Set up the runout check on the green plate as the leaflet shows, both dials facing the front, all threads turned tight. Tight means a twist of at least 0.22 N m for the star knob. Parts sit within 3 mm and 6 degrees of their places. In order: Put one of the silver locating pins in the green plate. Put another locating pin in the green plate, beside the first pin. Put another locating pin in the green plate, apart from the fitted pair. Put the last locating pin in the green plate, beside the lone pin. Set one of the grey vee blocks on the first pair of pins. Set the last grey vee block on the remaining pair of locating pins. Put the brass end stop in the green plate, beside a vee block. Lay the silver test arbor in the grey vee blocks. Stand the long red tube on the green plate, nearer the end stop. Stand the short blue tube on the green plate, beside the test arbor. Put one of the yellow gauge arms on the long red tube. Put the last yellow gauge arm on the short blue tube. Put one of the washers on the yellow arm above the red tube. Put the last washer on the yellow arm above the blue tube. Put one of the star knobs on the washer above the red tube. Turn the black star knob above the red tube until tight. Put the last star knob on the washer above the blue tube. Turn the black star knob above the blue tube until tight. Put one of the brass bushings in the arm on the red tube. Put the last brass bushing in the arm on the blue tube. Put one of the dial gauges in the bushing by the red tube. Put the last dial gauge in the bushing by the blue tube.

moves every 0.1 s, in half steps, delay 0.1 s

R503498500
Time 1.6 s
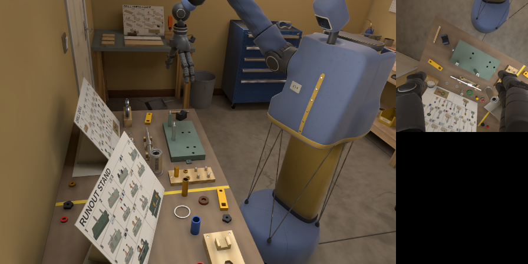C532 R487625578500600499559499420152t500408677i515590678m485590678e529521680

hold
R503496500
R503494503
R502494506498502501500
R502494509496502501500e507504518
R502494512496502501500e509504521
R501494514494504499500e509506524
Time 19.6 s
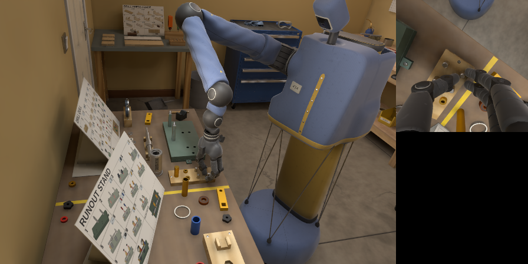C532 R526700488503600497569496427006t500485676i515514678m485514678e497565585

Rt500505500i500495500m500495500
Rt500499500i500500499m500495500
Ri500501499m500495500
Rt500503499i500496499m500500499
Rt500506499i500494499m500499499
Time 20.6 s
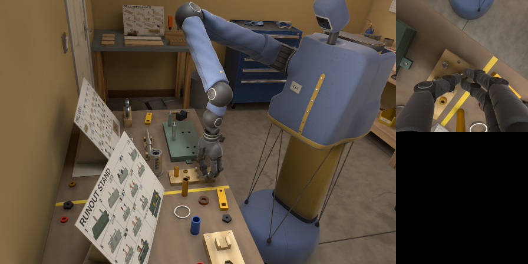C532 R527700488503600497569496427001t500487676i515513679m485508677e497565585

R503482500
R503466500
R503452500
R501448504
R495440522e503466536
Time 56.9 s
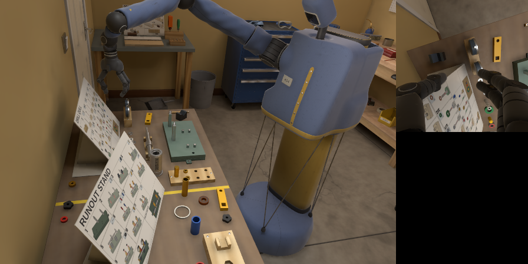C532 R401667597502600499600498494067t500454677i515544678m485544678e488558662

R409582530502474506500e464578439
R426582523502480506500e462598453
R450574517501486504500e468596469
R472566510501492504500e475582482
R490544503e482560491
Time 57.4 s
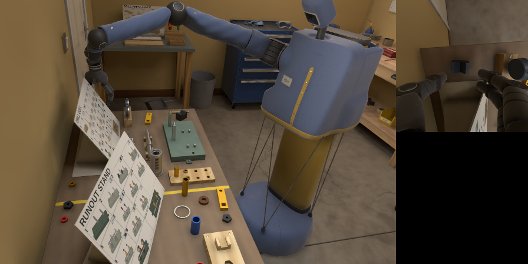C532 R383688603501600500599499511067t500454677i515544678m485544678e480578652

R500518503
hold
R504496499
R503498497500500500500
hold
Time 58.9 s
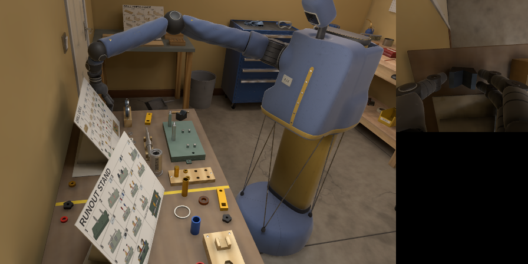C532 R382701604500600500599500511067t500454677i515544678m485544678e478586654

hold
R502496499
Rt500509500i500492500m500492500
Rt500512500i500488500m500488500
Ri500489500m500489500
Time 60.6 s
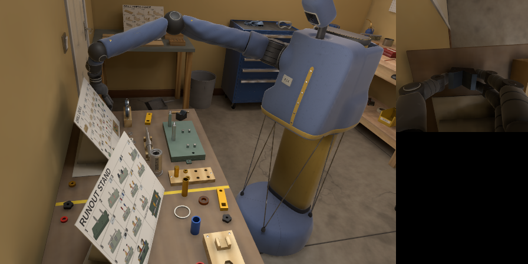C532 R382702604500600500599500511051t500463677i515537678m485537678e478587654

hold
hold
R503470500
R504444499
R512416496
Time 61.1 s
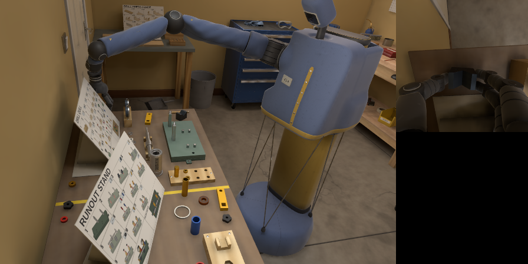C532 R382697604500600500599500511051t500463677i515537678m485537678e479584655

R522394492
R532376485500498500500
R539366481e518436491
R544364478e522434485
R551368474e522438485
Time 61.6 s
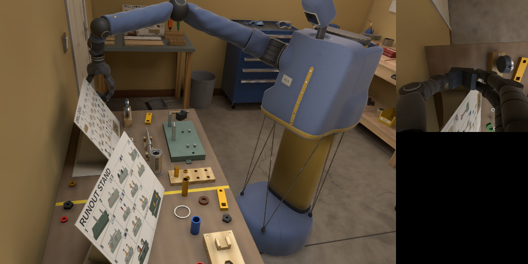C532 R391662599499600500599501512051t500463677i515537678m485537678e484566659

R574400464e520450502
R598438449502498499500e519458518
R616474440502496499500e521458519
R624492437500496497500e517468517
R628502436500496497500e508486514
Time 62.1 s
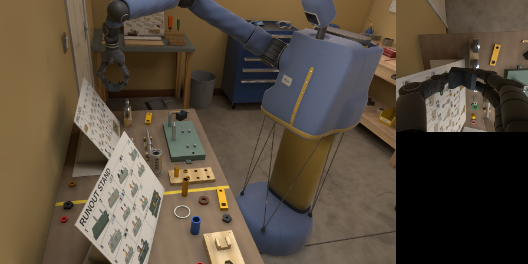C532 R415652587499600500599501514051t500463677i515537678m485537678e491552667

R627502434e503496510
R627502434500496497500e501498502
R627502434e501496494
R628502433497496497500e500496487
R628500433497496497500e502490478
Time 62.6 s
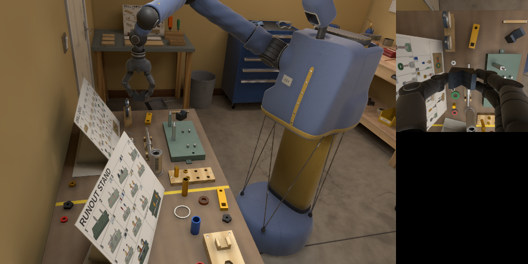C532 R452654568499600500598501518051t500463677i515537678m485537678e493549668

R627500434500496497500e511470463
R627502431500496497500e512470454
R627502431e505482455
R627504434499496498500e501494453
R624512437e497500446
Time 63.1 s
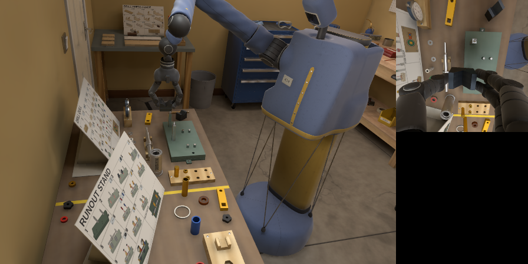C532 R485656550498600501598501521051t500463677i515537678m485537678e495542657

R618528439e494508441
R598558447499498496500e484526439
R580588459e477546439
R559598471499498498500e473556447
R541590480499498498500e473558460
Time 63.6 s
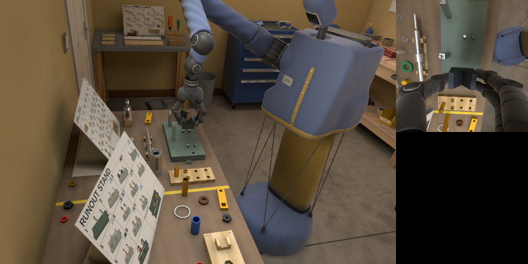C532 R505674539499600501598501522051t500463677i515537678m485537678e492549640

R527572489e471562477
R516554495
R507528497
hold
hold
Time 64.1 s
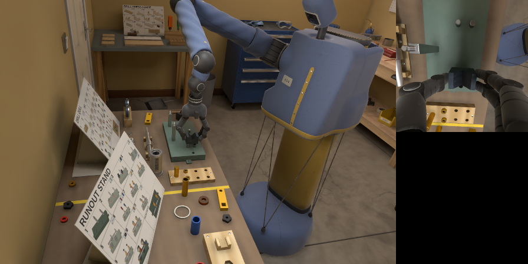C532 R508687538500600501597500522051t500463677i515537678m485537678e488558635

hold
hold
hold
R502496499
R502498499
hold
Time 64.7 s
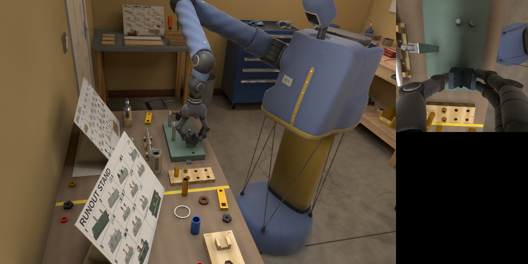C532 R508687538500600500597500522051t500463677i515537678m485537678e488558635

hold
hold
R503496495
R504500492
R504502492502500499500
R503502497
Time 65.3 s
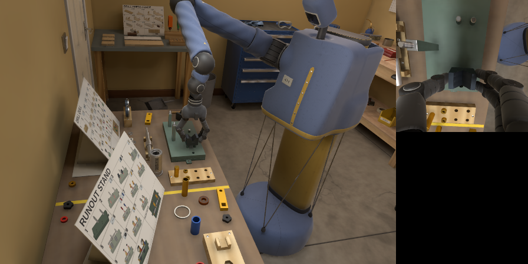C532 R508688536501600501597499522051t500463677i515537678m485537678e488559634

R503502500
R503506500
R503514500
R503518500
R503512500
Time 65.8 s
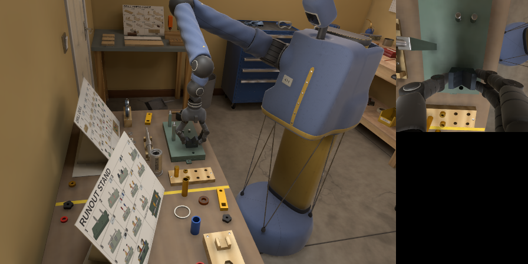C532 R508693536501600501597499522051t500463677i515537678m485537678e487562633

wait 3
R502498499t500507499i500494499m500494499
Rt500501500i500499500m500500501
Rt500498500i500501500m500501500
Rt500497500i500503500m500503500
R503498500t500496500i500504500m500503500
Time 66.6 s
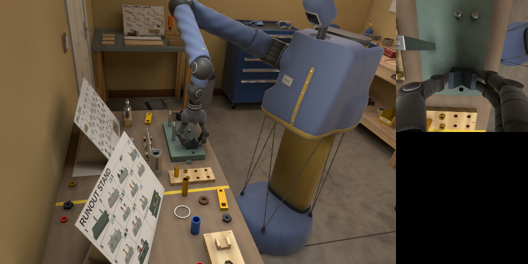C532 R508693536501600501597499522055t500461677i515539679m485539679e486563632

Rt500495500i500504500m500504500
hold
Ri500501499m500501499
hold
hold
R504478499
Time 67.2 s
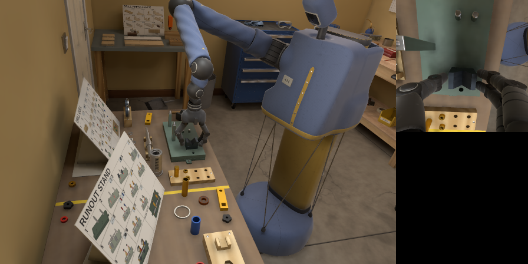C532 R508693536501600501597499522063t500456677i515542678m485542678e486563632

R504444499e510470515
R500412510498502501500t500505500i500495500m500495500e516452533
R497390528500506500500e519446556
R494386553500514500500t500505500m500495500e520450579
R489394576500522500500t500504500i500496500m500496500e519458600
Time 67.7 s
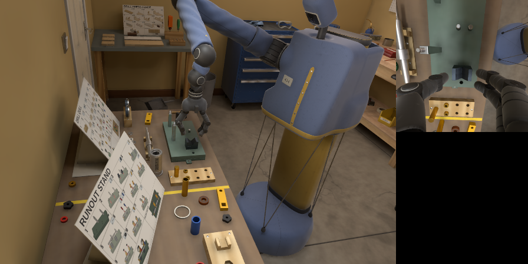C532 R508674541501600500598499519055t500460677i515538678m485538678e491550645

R482424599502530499500t500504499i500498500e512480614
R478468620503538500500t500502500i500498500e505510624
R477504631503544500500t500505499i500497500m500497500e501532632
R477520634503546500500t500500501i500499500m500499500e502544634
R477530631501546502500t500499500i500499500e516530628
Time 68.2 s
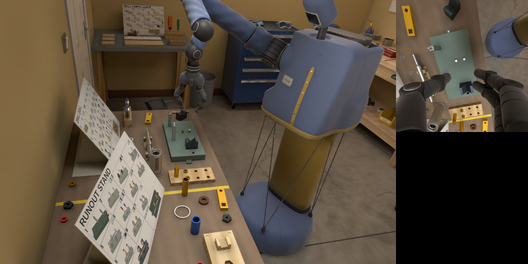C532 R502663571500600499599500486046t500466676i515535678m485534678e493552680

R481546626501546502500m500501500e522530621
R481556620503544500500e519550616
R482562617503538500500e516572613
R481564607503532500500e516578606
R486564591501526502500e516574587
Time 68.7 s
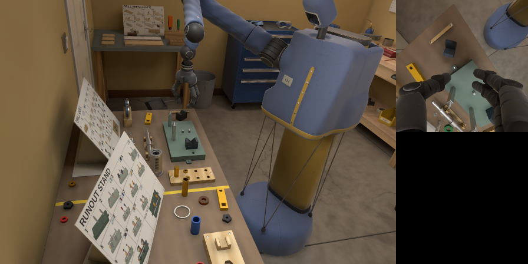C532 R495677604500600499586500449048t500464677i515534678m485534678e499567712

R490560564501518502500e510570564
R497556538501510502500e502558534
R500542516
R501518504
hold
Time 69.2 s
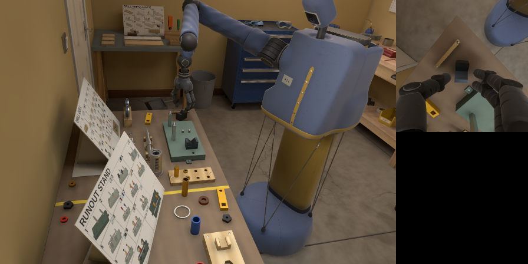C532 R493692617500600500580500439048t500464677i515534678m485534678e500578721

hold
hold
hold
R503506500502502499500
R503514500
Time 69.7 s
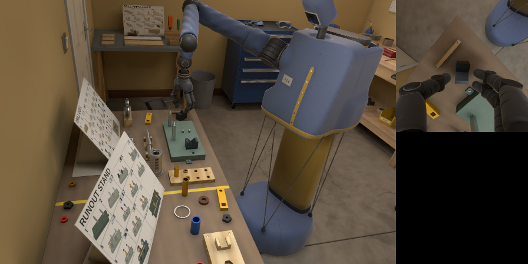C532 R493692617500600500579500439048t500464677i515534678m485534678e500578720

R503526500
R503534500
R503536500
R503534500
R504524499
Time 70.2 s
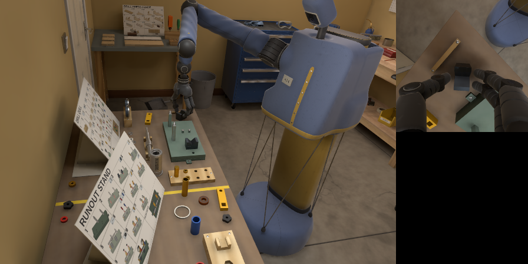C532 R493701617501600501579500439048t500464677i515534678m485534678e497582718

R504512499
R503502500
hold
hold
Rt500504500i500496500m500496500
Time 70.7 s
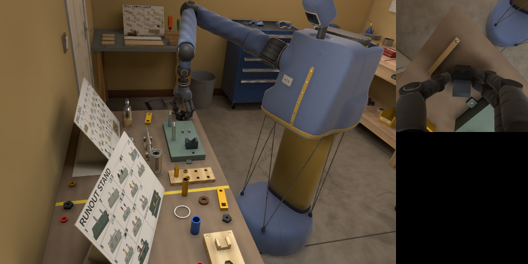C532 R493703617500600500579500439048t500464677i515534678m485534678e497583719

Rt500512500i500489500m500488500
Rt500512500i500489500m500488500
Rt500502500i500499500m500498500
Rt500504498i500497499m500497498
R502498499t500510496i500493497m500493497
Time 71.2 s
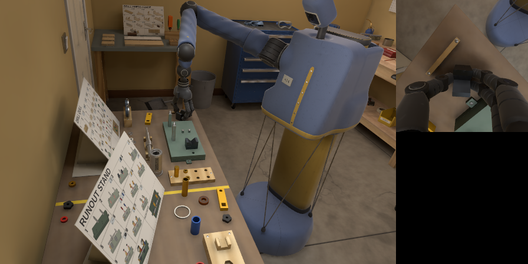C532 R493703617500600500579500439034t500471677i515528678m485528679e497583719

Rt500513495i500490497m500490497
Rt500511496
Rt500512496i500490497m500489497
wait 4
R503494500
hold
hold
R503474497e505488503
R503452495500502500500
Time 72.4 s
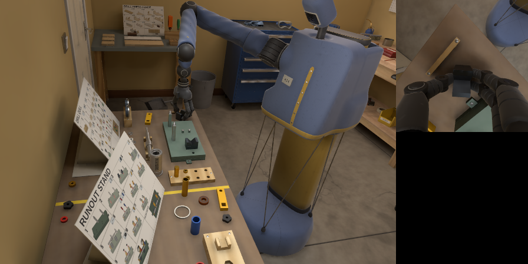C532 R493703617500600500579500439031t500473676i515527677m485526678e498582719

R507432479501506502500
R508422463501512502500
R510424438500522500500e490450452
R512436426500530500500e484448436
R513458420500532500500e481458428
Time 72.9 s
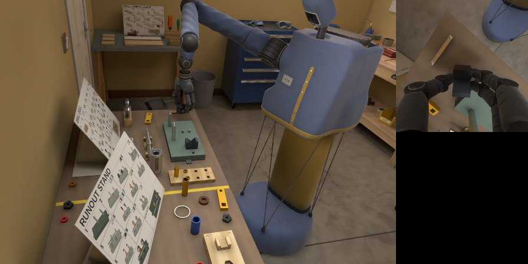C532 R495686607500600500571500429031t500473676i515527677m485526678e496570708

R514478422499532498500e481470428
R515490426499534498500
R514492428499534498500
R514494425499534498500
R515496423499532498500e482492427
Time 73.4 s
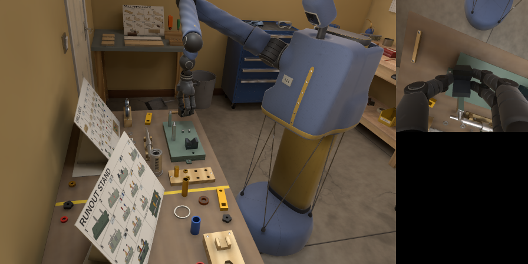C532 R498683585502600500542500409031t500473676i515527677m485526678e490564687

R516504421498530501500e483496424
R515514426498528501500e482504427
R510526448497520500500e486516450
R506532472e488520476
R504520492497502500500
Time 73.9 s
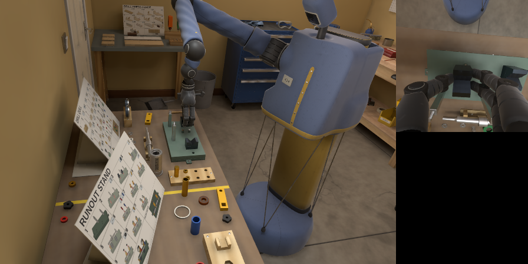C532 R501689569502600500523499403031t500473676i515527677m485526678e486564669

R503502500
hold
hold
R504496499
R507500499500500503500
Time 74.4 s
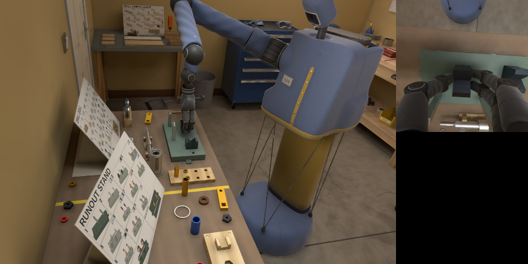C532 R501690568502600499522499403031t500473676i515527677m485526678e486565669

hold
R504496499
R503498500
R503502500
R503506500
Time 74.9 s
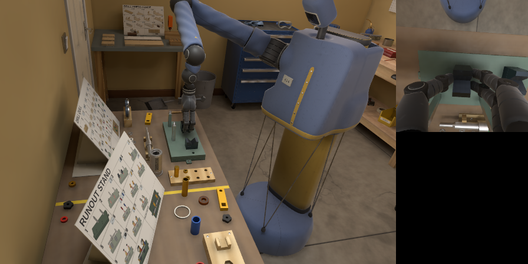C532 R501692569501600499522499403031t500473676i515527677m485526678e485566669

R503508500
R503510500
R504508499
R504502499
hold
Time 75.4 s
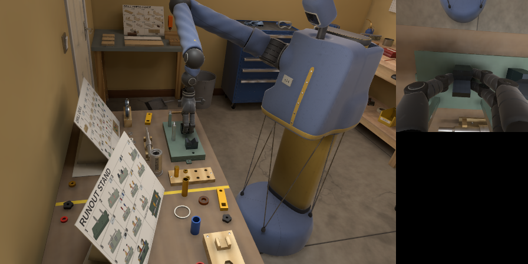C532 R502695569501600499522499403031t500473676i515527677m485526678e484568668

hold
hold
hold
R503496500
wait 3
R503498500t500506499i500495499m500495499
Rt500501500i500499500m500499500
Rt500498500i500502500m500501500
Rt500497500i500503500m500503500
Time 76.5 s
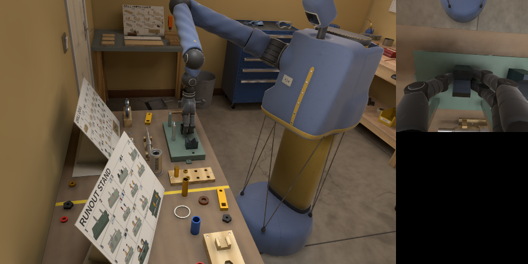C532 R502695569501600499522499403034t500472676i515528678m485528678e484568668

Rt500497500i500503500m500503500
hold
Rt500498500m500502500
Rt500498500i500501500
R502478499t500498500
R502446499i500501500m500501500
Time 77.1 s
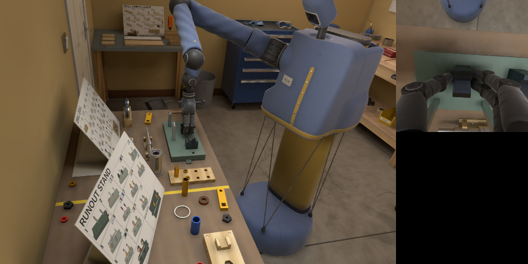C532 R501694569501600499522499403041t500467676i515531678m485531678e485567668

R503416488t500504500i500496500m500495500e518456506
R502398470e522442490
R499394444501498502500t500504500i500496500m500495500e520444464
R495404417t500504500i500496500m500495500e517448438
R491418397500498500500t500504500i500496500m500496500e515454416
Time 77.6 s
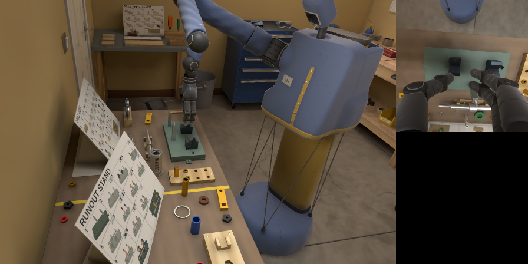C532 R501670558500600499523499403032t500472676i515527678m485526678e490553662

R491432384499498498500t500500501i500501500m500499500e513464405
R492460381499496498500t500503499i500497499m500497499e510480397
R492498375497496500500t500502500i500498500m500499500e504504387
R491526374t500505499i500497500m500497499e500522382
R491540374497498503500t500508497i500494498m500493498e500532382
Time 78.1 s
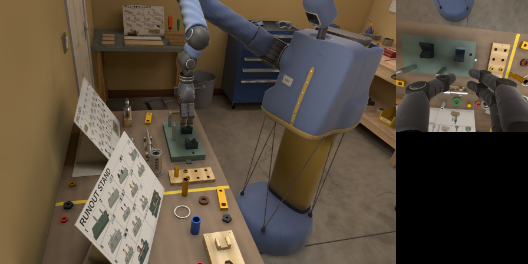C532 R497664522502600498526498403022t500477676i515523677m485521677e493549632

R492544375496496501500t500500501i500499500m500500501e504536387
R492546378496496501500i500501501m500502501e508540388
R492548388t500496502e511542396
R495550404495498504500m500502500e511544412
R495550430e505544437
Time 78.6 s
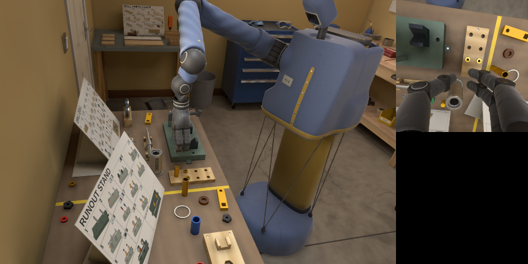C532 R495676494502600497529496404023t500476677i515522678m485522678e496558602

R497550461e497542461
R499540483e493532482
R502520496
hold
hold
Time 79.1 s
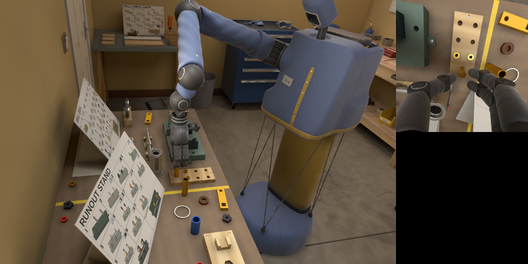C532 R494684488501600495529495404024t500476677i515523678m485523678e496563597

hold
R500506500
R498516501499500498500
R500528500
R501534502
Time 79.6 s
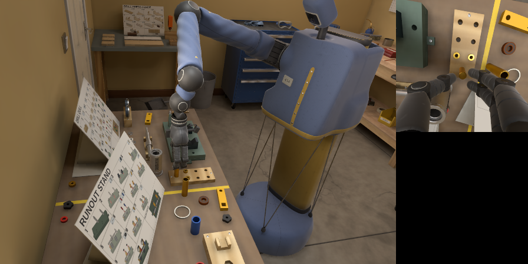C532 R494688488502600495529495404024t500476677i515523678m485523678e495566597

R503528500
R503514500
hold
R503498500
Rt500505500i500496500m500496500
Rt500506500i500495500m500495500
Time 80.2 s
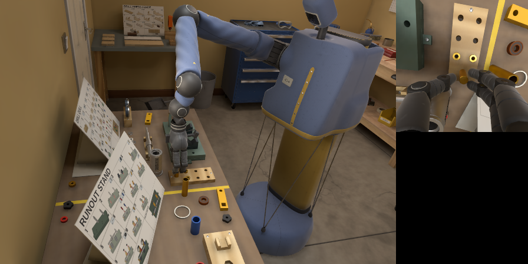C532 R494693488502600495529494404024t500476677i515522678m485522678e494569596

Rt500506500i500495500
Rt500506500i500495500m500495500
Rt500506500i500495500m500495500
Rt500501500i500495500m500495500
Rt500502499i500499500m500499500
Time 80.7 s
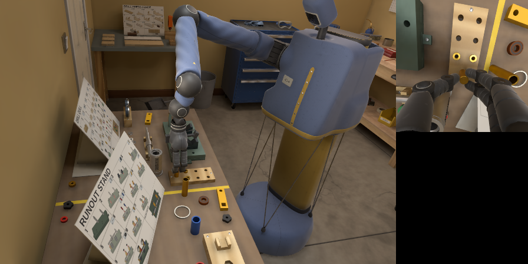C532 R494693488502600495529494404009t500484678i515515679m485516679e494569596

Rt500506497i500498498m500497498
Rt500509496i500496498m500495498
Rt500509496i500495497m500494497
Rt500508497i500494498
hold
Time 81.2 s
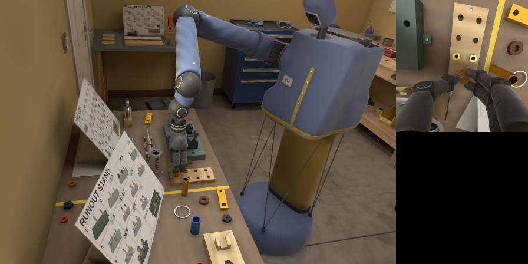C532 R494693488502600495529494404007t500485676i515515678m485516678e494569596

Rm500495498
hold
hold
R502480499
R503464500
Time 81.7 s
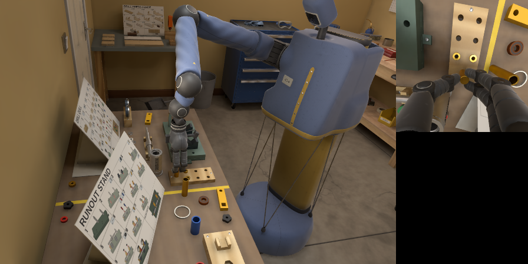C532 R494690488502600495529494404007t500486676i515515678m485516678e494568597

R504454502500498500500e508476501
R508452507500494500500e509472505
R512444521501484502500e508464519
R520440541501470502500e503458536
R526442558500452500500e503450552
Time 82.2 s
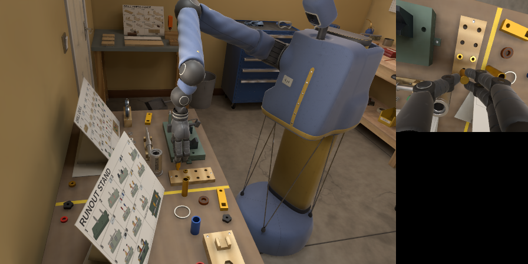C532 R496678493501600495541495409007t500486676i515515678m485516678e496558603

R534452571502438499500e504450556
R533470573503430500500e504458553
R534488571502428499500e502468550
R534502571502428499500e500476548
R533508573502428499500e498482548
